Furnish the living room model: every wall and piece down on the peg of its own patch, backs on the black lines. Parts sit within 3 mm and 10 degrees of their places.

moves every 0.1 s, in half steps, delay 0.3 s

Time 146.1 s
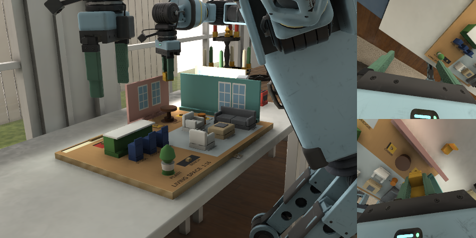C517 R492564560501600501455500589029e543509615 L470537405500600499522501598110e521479348

R522584504500466500500e513526505
R512568501500482500500e502526498
R506548499500492500500e500518498
R502530500500496500500
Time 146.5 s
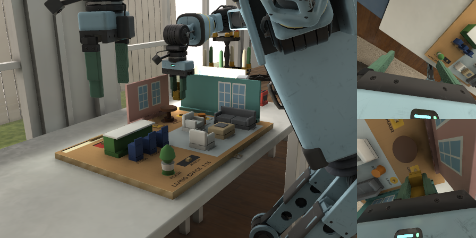C517 R500583561501600500424501565029e549516618 L470537405500600499522501598110e521479348

R500514500
hold
R500500500
hold
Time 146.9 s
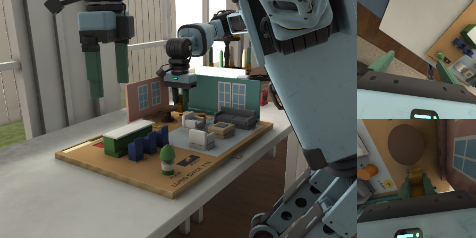C517 R501592561501600500420501560029e549520618 L470537405500600499522501598110e521479348

hold
R500502500
R500504500
R500506500
R500510500
R500514500
R500514500
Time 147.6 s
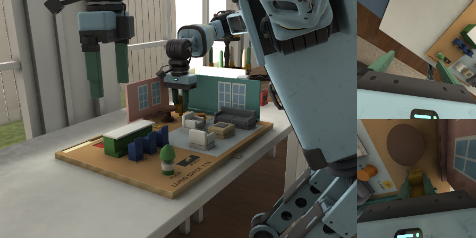C517 R501593561501600500420501560029e549520618 L470537405500600499522501598110e521479348

R500510500500498500500
R500506500
hold
hold
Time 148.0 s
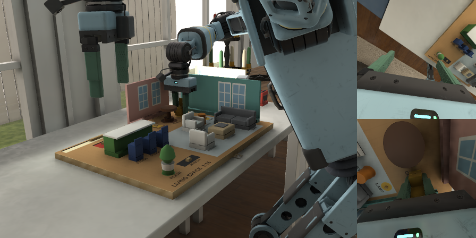C517 R501595561501600500420501560029e549522617 L469537405500600499522501598110e521479348

R500502500500500498514
hold
hold
hold
hold
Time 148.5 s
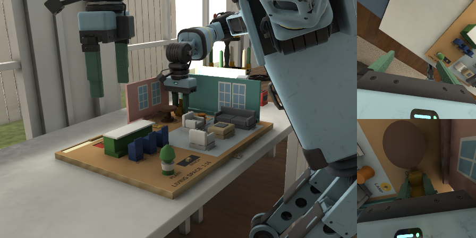C517 R501596561501600500419501559036e548522617 L470537405500600499522501598110e521479348

hold
R500484502500502500500
R502462504
R505436508500504500500
R507416511500508500500
R512402519502512500500
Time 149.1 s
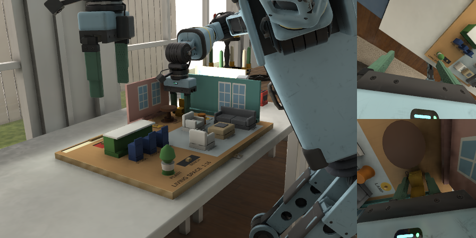C517 R501595561502600500420501559043e549521617 L469537405500600499522501598110e521479348

R516398525502514500500e533458513
R519398528500518500500e537456512
R521404534500520500500e546462514
R533426549500530500500
